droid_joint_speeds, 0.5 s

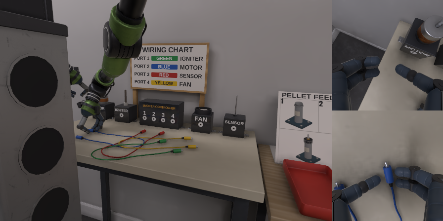R joints -50 41 29 32 -89 48, 407 257 1, 8 10 -99, 99 -11 7, 24, tips 0 -21 128, 12 20 131, -12 20 131. L joints 36 1 108 44 -90 69, 521 430 139, 48 23 -84, 35 -94 -5, 26, tips 0 22 130, 12 -21 131, -12 -21 131. Torso joints 691. Base. Camera -303 -366 312, 91 34 -22, 35 -93 2

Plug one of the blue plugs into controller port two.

[0.00, 0.00, 0.00, 0.00, 0.00, 0.00, 0.91, 0.000, 0.015, -0.001, 0.000, -0.017, 0.000, 0.000, -0.017, 0.000, 0.00, 0.00, 0.00, 0.00, 0.00, 0.00, 0.79, 0.000, 0.000, 0.000, 0.000, 0.000, 0.000, 0.000, 0.000, 0.000, 0.000, 0.000, 0.000, 0.000]
